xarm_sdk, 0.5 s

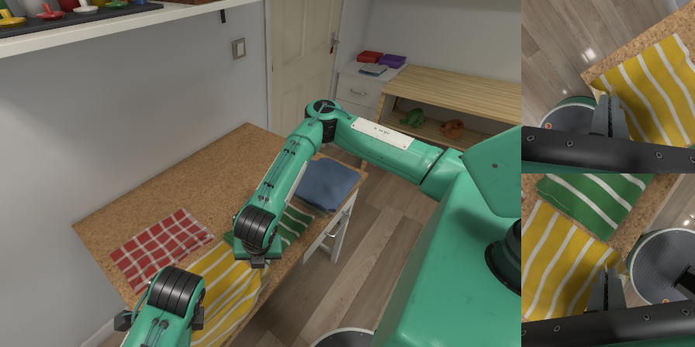R 442 52 930, 14 -15 -98, -77 -64 -1, 3. L 457 295 934, 14 15 -98, 71 -70 0, 2. Base. Camera 188 306 1555, 50 -56 -66, -77 -64 -4
right.set_servo_cartesian([441.5, 51.8, 930.4, -179.5, -11.7, -50.1])
right.set_gripper_position(20)
left.set_servo_cartesian([456.7, 295.1, 933.6, -180.0, -11.9, 45.5])
left.set_gripper_position(16)
base.move(0.0, 0.0, 0.0)

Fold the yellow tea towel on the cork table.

right.set_servo_cartesian([491.2, 46.1, 906.1, -179.8, -12.0, -50.0])
right.set_gripper_position(4)
left.set_servo_cartesian([506.3, 292.7, 909.4, -179.6, -12.4, 45.4])
left.set_gripper_position(4)
